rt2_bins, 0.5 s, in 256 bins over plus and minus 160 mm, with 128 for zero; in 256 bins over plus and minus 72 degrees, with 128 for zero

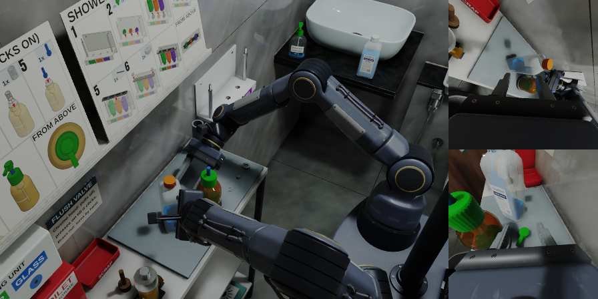R 616 -13 73, 12 85 -52, 99 -14 0, 58. L 521 167 194, 57 -41 -71, 30 -70 65, 55. Base. Camera 100 729 1098, 34 -63 -70, -88 -48 1

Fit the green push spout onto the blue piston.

0 128 128 128 128 128 128 139 128 130 128 128 128 129 128 128 128 128
